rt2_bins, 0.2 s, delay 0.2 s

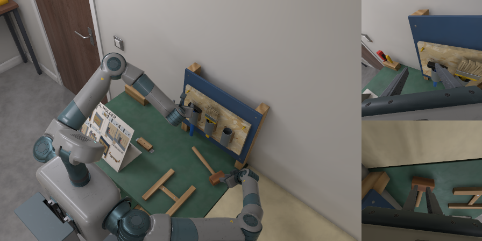R 699 -269 900, 14 51 -85, -96 27 0, 26. L 717 76 1236, 71 41 -57, 50 -87 0, 86. Base. Camera -146 -565 2423, 51 38 -78, 65 -76 6

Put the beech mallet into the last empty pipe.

0 128 128 128 128 128 128 136 128 128 128 128 128 128 84 128 128 128
